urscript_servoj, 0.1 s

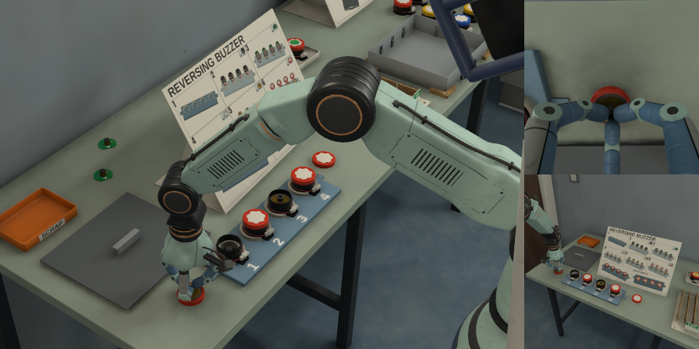R joints -21 49 80 -5 43 -36, 536 212 821, 1 -1 -100, 50 87 0, 8, tips 0 -12 132, 10 6 132, -10 7 132. Torso joints 277. Base. Camera -231 1038 1996, 46 -63 -62, -81 -59 1
servoj([-0.3654, 0.8604, 1.3978, -0.0875, 0.7525, -0.6226])
rq_move(240)
set_thumb([0.000, -0.012, 0.132])
set_index([0.010, 0.006, 0.132])
set_middle([-0.010, 0.007, 0.132])
set_torso([0.277])
set_base([0.000, 0.000, 0.0000])

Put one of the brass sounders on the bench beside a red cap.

servoj([-0.3650, 0.8616, 1.3990, -0.0876, 0.7513, -0.6232])
rq_move(227)
set_thumb([0.000, -0.017, 0.132])
set_index([0.014, 0.008, 0.132])
set_middle([-0.014, 0.009, 0.132])
